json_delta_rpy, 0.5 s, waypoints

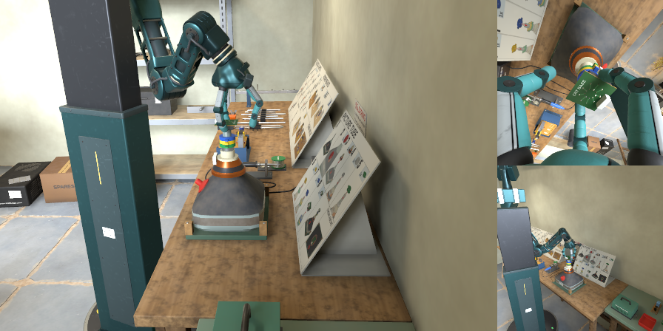R -82 -398 1032, -1 0 -100, -40 92 0, 66, tips 0 -48 152, 34 19 153, -33 19 153. Base. Camera -1046 -921 1332, 83 42 -36, 44 -90 -3

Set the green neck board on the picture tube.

{"arm": {"position": {"x": 0.7, "y": 0.0, "z": -0.4}, "rotation": {"roll": -0.1, "pitch": 0.0, "yaw": 0.0}, "grip": 0.49, "thumb": {"thumb_x": 0.0, "thumb_y": -3.1, "thumb_z": 0.0}, "index": {"index_x": 2.9, "index_y": 1.6, "index_z": 0.0}, "middle": {"middle_x": -2.4, "middle_y": 1.8, "middle_z": 0.3}}, "base": {"forward": -0.4, "left": 0.0, "turn_left": 0.0}}
